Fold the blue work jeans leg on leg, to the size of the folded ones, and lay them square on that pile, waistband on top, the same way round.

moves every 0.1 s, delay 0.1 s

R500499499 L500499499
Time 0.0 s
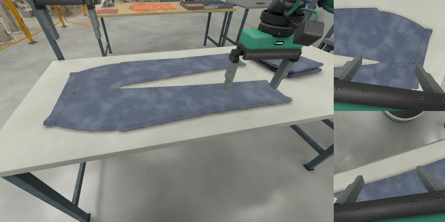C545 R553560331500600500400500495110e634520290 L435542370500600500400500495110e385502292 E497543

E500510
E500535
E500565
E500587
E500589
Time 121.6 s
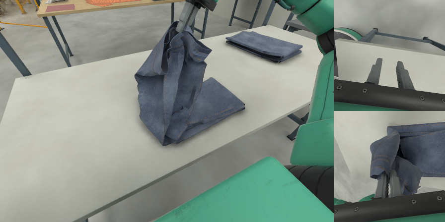C547 R512546370457588478579548538005e607536342 L373584282498600505457494590030e342548193 E474546

R529517514497500508500
R528518514496500508500
R528519513496500507500
R527519513496501507500
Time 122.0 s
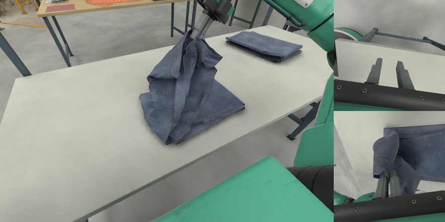C547 R525555377447581473573559535005e618547336 L373584282497600505457494590030e342548193 E474546

R526520512497501507500
R524522511497500506500
R523524511497500506500
R522525511497500506500
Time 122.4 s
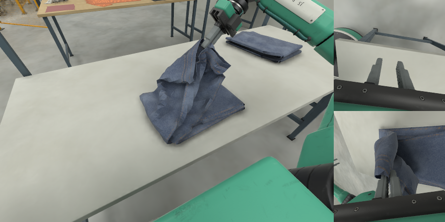C547 R535565382440574470567567532005e625553331 L373584282497600505457494590030e342548193 E474546

R522526510497500506500
R521528510497500506500
R520528510497500506500
R519528509498500506500
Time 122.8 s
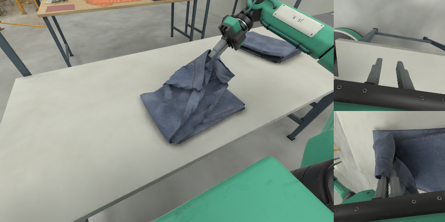C547 R543575386434568467561573529005e628557328 L373584282497600505457494590030e342548193 E474546

R518529508498500506500e504505495
R517530508497500505500
R515530508497500505500
R514531507498501505500
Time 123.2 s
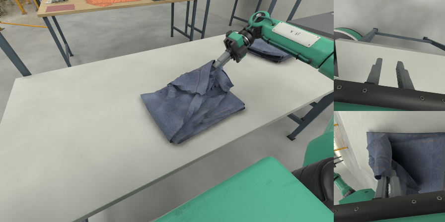C547 R550587390429561464555579526005e630559326 L373583282497600505457494590030e342548193 E474546

R513529506498501505500
R511525504498500504500
R507519502
R504513501499500502500
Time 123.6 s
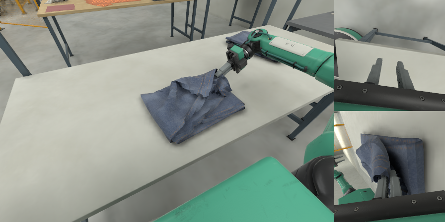C547 R555599392425555463550583524005e630563326 L373583282497600505457494590030e342548193 E474546

R502506500
hold
hold
hold
hold
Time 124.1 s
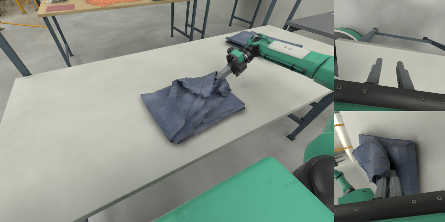C547 R556602393424554463549584523005e629564326 L373583282497600505457494590030e342548193 E474546

hold
hold
R499498499
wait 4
R501502499501500500500
R502504500501500500510
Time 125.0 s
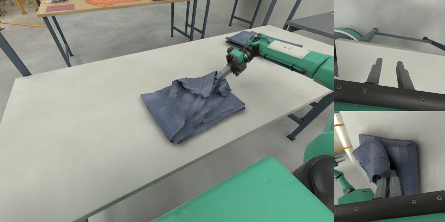C547 R555602393425554463549584523005e629564326 L373583282497600505457494590030e342548193 E474546

R502503500501500500509
R502500500500500500515
R504498501
R506498502
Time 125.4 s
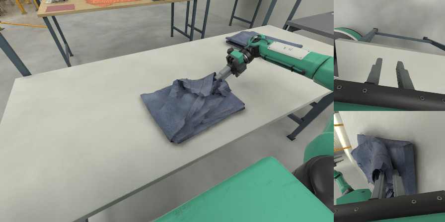C547 R556603393425554463549584524015e629564326 L373583282497600505457494590030e342548193 E474546

R511498504501500499500
R517498506501500498500
R523496509502500497500
R526494510502500496500
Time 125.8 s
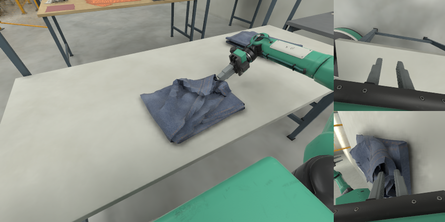C547 R561603395425556464550583524020e629564327 L373583282497600505457494590030e342548193 E474546

R528490509503500494503
R526486508504500492504
R518485504504500493500
R510486500503500494505
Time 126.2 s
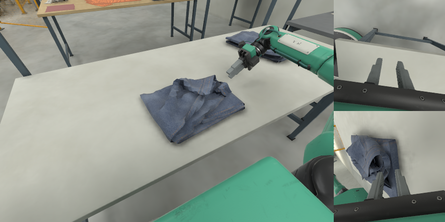C547 R572599399430563466556578528024e629562327 L373583282497600505457494590030e342548193 E474546

R506482498503500493500
R506476497504500491506e501490498
R505473497506500489500
R504472496507499487505
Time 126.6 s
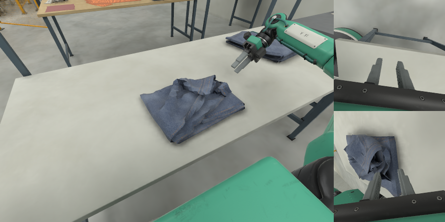C547 R576591399438573470566568532035e630559325 L373584282497600505457494590030e342548193 E474546

R499474496508500487500
R493475495510500487504
R486478493511500489500
R480481490512500490504
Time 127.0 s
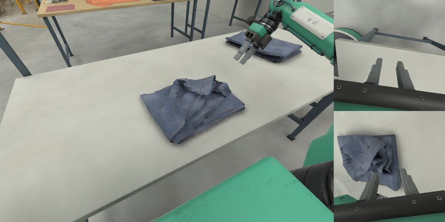C547 R575582398452585479576553538044e631557324 L373584282497600505457494590030e342548193 E474546

R476484488512501492500
R473486487513501493500
R473490487512501495500
R476493488510501496500
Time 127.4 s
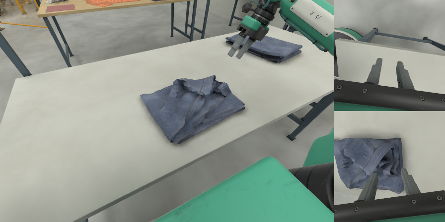C547 R564575393464593497582533546048e632556322 L373584282497600505457494590030e342548194 E474546

R482496491507501497500
R487497494505501498503
R493499497
R498499498
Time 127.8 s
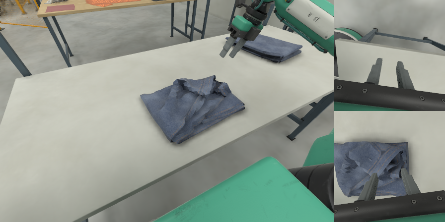C547 R558574391468595506584525547051e632555323 L373584282497600505457494590030e342548194 E474546

hold
hold
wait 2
R498499497501498500500
R497500495501496499497
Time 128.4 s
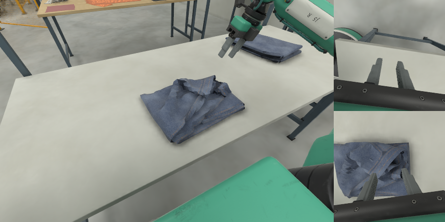C547 R557574390468595507584525547051e632555323 L373584282497600505457494590030e342548194 E474546

R495500493502493497500
R493500491503490496500
R490501489504487495500
R490502488504486495500e495495505
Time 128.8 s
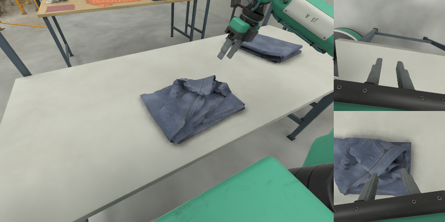C547 R555574388472596506579520558048e631555324 L373584282497600505457494590030e342548193 E474546

R489502488503485494500e495493505
R490502488503485494500
R490504488502485495500
R490506488502485495500
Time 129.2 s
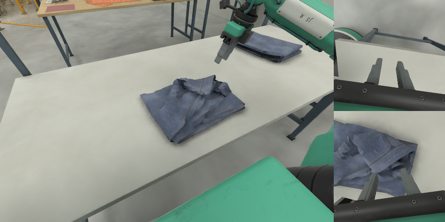C547 R551575384478597506568511573048e630553325 L373583282497600505457494590030e342548194 E474546

R490507488502485494500
R491508489502485494500
R491509489501485495500
R491510489501484495497
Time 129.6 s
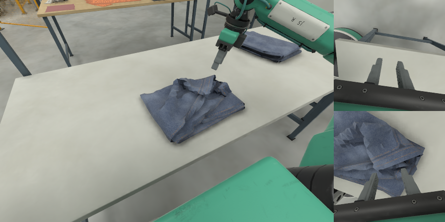C547 R547578379485599504551504586048e628552327 L373583282497600505457494590030e342548194 E474546

R491511490501484495497
R491512491501485495500
R491514491500485494500
R492516492499485494500
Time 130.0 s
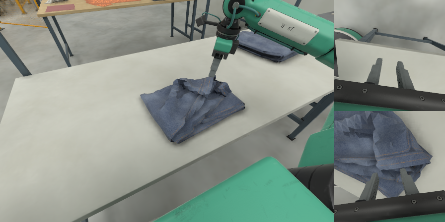C547 R543583375491600503530500595045e625552330 L373583282497600505457494590030e342548194 E474546

R493520493499486495500
R494524494499488497500
R496526496500492498500
R499526498500496499500
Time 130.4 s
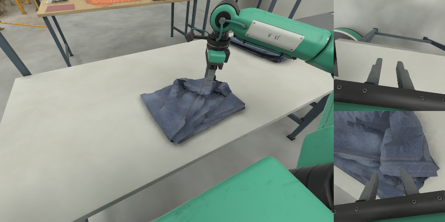C547 R539593373499600500509500600045e622554334 L373583282497600505457494590030e342548194 E474546

R500523499500498499500
R500520499e501502500
R500515499
R500511499
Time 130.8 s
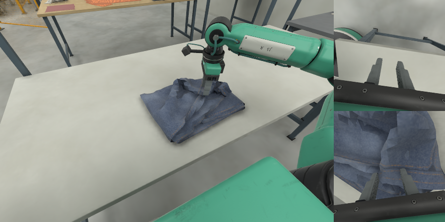C547 R539602372500600500506500600045e622555334 L373583282497600505457494590030e342548193 E474546

hold
hold
R501499499
hold
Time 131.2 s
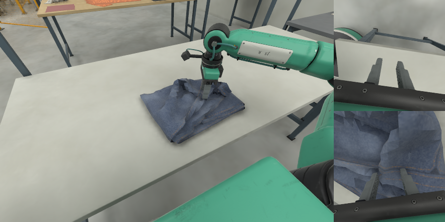C547 R539605372500600500507500600045e623556333 L373584282497600505457494590030e342548193 E474546

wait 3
R501500500
hold
hold
R500500499
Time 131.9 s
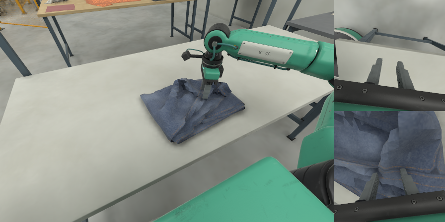C547 R539605373500600500507500600045e623556333 L373584282497600505457494590030e342548194 E474546

hold
R500500499500500500492
R500501499
R500501499500501500490
hold
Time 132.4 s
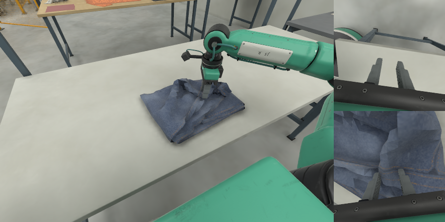C547 R539605373500600500507500600028e623556333 L373584282497600505457494590030e342548194 E474546

hold
hold
R500500499500500500490
hold
hold
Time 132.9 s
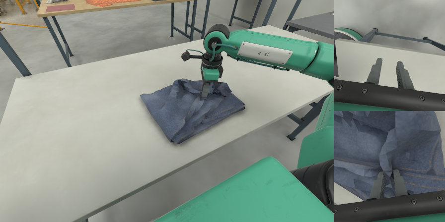C547 R539606372500600500507500600018e623556334 L373584282497600505457494590030e342548194 E474546

hold
R501499499500500500491
hold
hold
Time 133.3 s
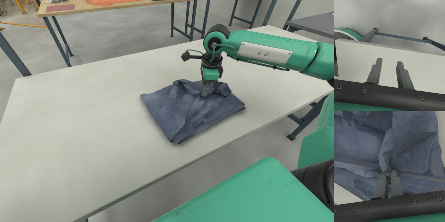C547 R539606372500600500507500600008e623556334 L373584282497600505457494590030e342548194 E474546

hold
R500500499500500500495
hold
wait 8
R501496499500500501500
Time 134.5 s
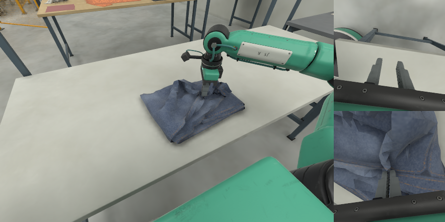C547 R539606372500600500507500600004e623556334 L373584282497600505457494590030e342548194 E474546

R501491499
R502486499500500502500
R503483500499501502500
R504479500499503502500
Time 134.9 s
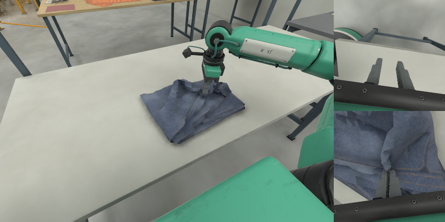C547 R539602372498600500507501600004e623556333 L373584282497600505457494590030e342548193 E474546

R505477500498504503500
R506476500498504504500
R507476501497505504500
R509477501497506504500
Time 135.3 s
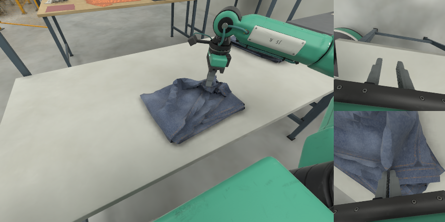C547 R541593373493600497513504599004e625555331 L373584282497600505457494590030e342548193 E474546

R509477501497507505500
R511478501496508506500
R512479502495509506500
R513481502495509506500
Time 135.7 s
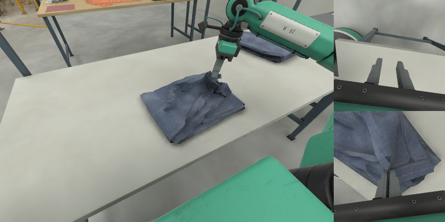C547 R545584374485599493523510597004e627554328 L373584282497600505457494590030e342548194 E474546

R512482502495509506500
R512484502495508506500
R511486502495507505500
R508490502496506504500
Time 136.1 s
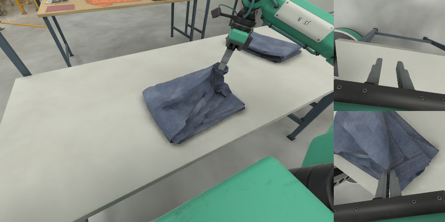C547 R550577375476596488533520592004e630555325 L373584282497600505457494590030e342548194 E474546

R505493500497504503500
R503496499499502501500
hold
hold
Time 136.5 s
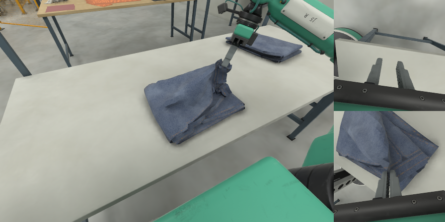C547 R552575375472595487537524590004e631555324 L373584282497600505457494590030e342548193 E474546

hold
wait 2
R502499497499499500500
R503501494499497499500
R505503491498494499500
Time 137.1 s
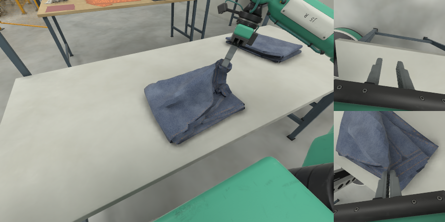C547 R552575375472595486536524590004e631555324 L373584282497600505457494590030e342548193 E474546

R506505489498491499500
R507507488497489499500
R507508487497488498500
R507509489497488498500
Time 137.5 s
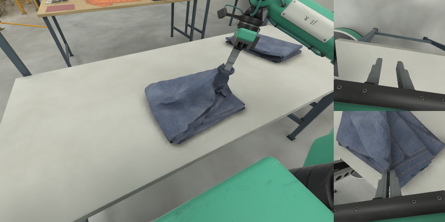C547 R554577371476595480526526593004e632556323 L373584282497600505457494590030e342548194 E474546

R506510491497487499500
R504511493496487499500e498498502
R503512495497487499500
R503512498497487500500
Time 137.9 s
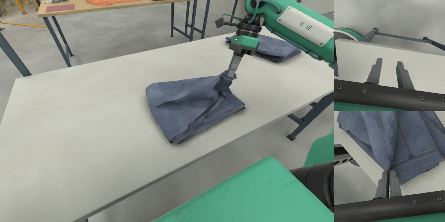C547 R557582367482594472509530595004e632556323 L373583282497600505457494590030e342548194 E474546

R503513500497487500500
R504514502497487500500
R504515504498487500500
R504515506499489501500
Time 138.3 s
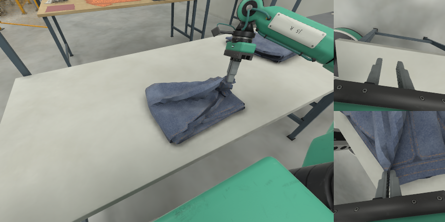C547 R558587368488593465491534593004e630556325 L373583282497600505457494590030e342548194 E474546

R503514509500491501500
R502511512502493501500
R501509515503494501500
R501507516504496502500
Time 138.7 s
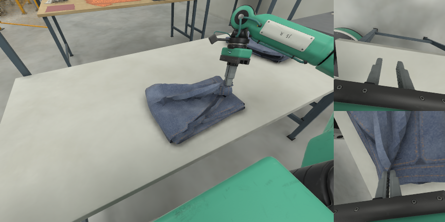C547 R559594372492593463477534591004e628557328 L373583282497600505457494590030e342548194 E474546

R501507517504497502500
R500506517504497501500
R499507517505496501500
R498507517506496501500
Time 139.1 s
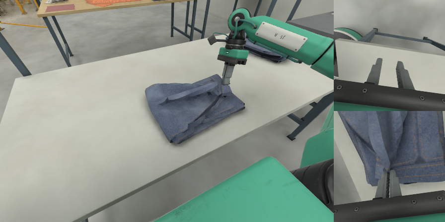C547 R559597379492594467472530591004e626557330 L373583282497600505457494590030e342548194 E474546

R499507517506497502500
R498506518507497502500
R497507518509496501500
R496506516509496501500
